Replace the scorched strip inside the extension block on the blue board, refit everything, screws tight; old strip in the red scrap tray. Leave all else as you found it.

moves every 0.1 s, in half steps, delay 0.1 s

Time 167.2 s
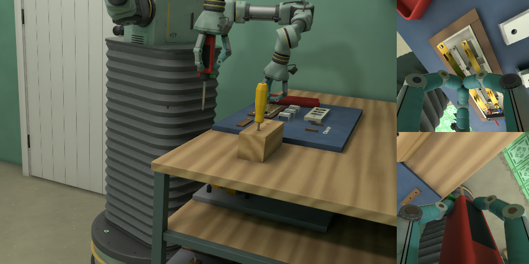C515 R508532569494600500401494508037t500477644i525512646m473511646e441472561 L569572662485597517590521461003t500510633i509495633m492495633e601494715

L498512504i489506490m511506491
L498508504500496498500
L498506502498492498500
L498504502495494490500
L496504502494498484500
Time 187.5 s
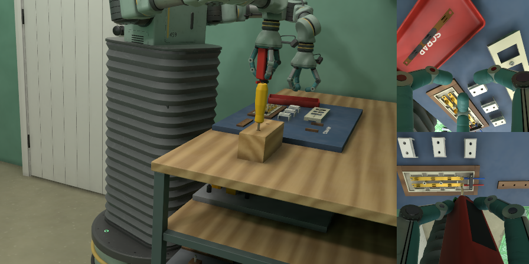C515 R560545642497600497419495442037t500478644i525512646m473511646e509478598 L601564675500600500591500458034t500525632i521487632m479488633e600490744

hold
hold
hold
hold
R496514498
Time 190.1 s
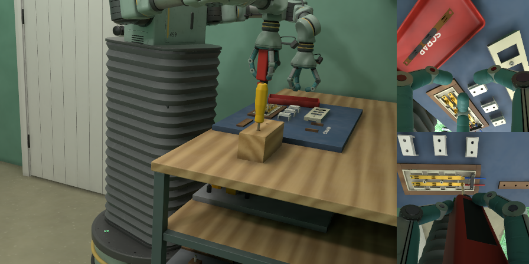C515 R560546642496600497420495440037t500478644i529507646m479516646e510479598 L601564675500600500591500458034t500525632i521487632m479488633e600490744

R494500497498458500500
R494498497498458500500
R494496497498470500500
hold
Ri462485477
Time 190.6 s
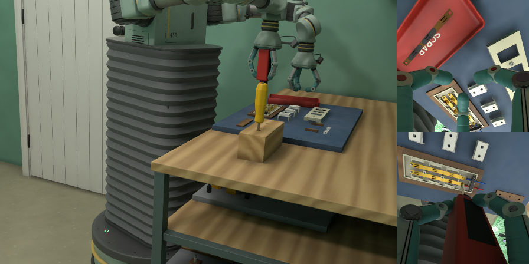C515 R560546642497600496438495422037t500477644i528508646m477514646e509477598 L601564675500600500591500458034t500525632i521487632m479488633e600490744

hold
hold
R498496498498508500500i462484477m535481476
R498496498498514500500
R498494498
R496492498498506500500
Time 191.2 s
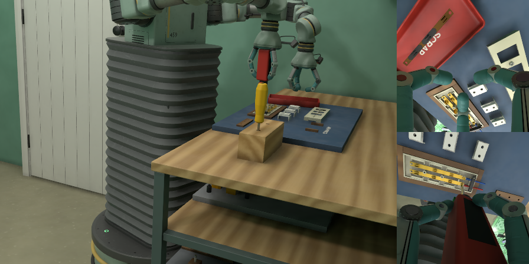C515 R560546642497600497436495423037t500477644i528508646m478514646e509477597 L601564675500600500591500458034t500525632i521487632m479488633e600490744

R496488498
R496484498
Ri462484477m535482476
hold
hold
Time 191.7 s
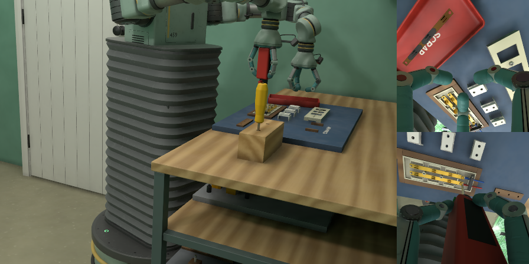C515 R560544641497600496434495425037t500477644i529508646m478515646e509476598 L601564675500600500591500458034t500525632i521487632m479488633e600490744

hold
R498492500
R498486500 L496498498
R496472500 L493502489
R494460499500502500500i462483477m535481476 L488508477
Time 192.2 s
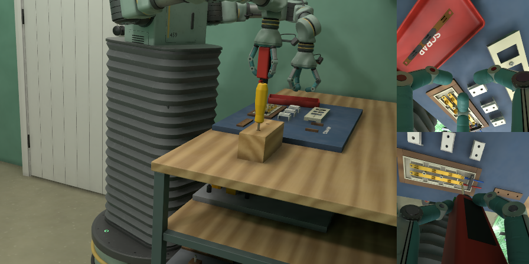C515 R560544641497600496434495425037t500477644i529508646m478515646e509475598 L601564675500600500591500458034t500525632i521487632m479488633e600490744

R480456478500510500500 L480516462
R463462454500518500500 L475522448
R444474425500528500500 L470524441
R432482409502534500500 L472522441
R425488399500536500500 L477518454
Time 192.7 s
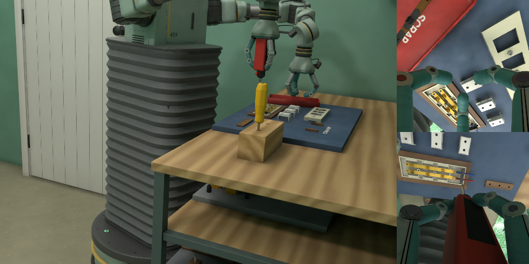C515 R555536635496600496428495431037t500477644i529508646m478515646e502470592 L597568666500600500591500458034t500525632i521487632m479488633e602492734

R423488399500538500500 L483512470
R423488401500538500500 L490504485
R423488401500538500500e407508435
R423490401500538500500 L498498500
R425490399500538500500 Le499494492
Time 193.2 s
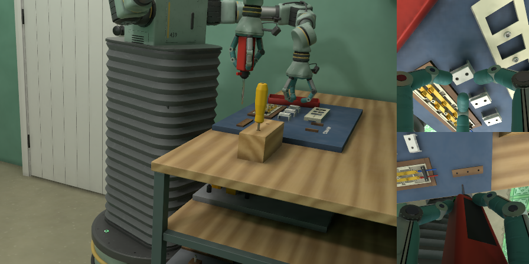C515 R538534611496600498410496456037t500477644i529508646m478515646e481470574 L594571659500600500591500458034t500525632i521487632m479488633e602494727

R425490399500538500500
R425490399500536502500i463483477m535482476
R425488399500536500500
R425488401500538500500
R430488409498536500500
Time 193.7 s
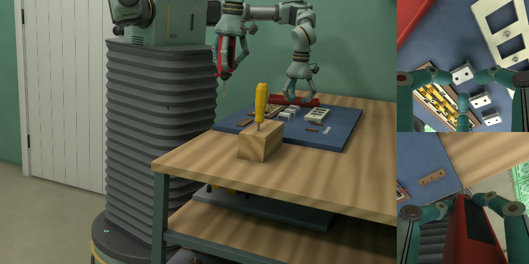C515 R522533588496600500401496484037t500477644i529507646m479516646e458472564 L594572659500600500591500458034t500525632i521487632m479488633e602493727

R439490420498530502500
R454492440500522502500
R468494459500516500500 L498498502
R484494480
R493494493498504500500
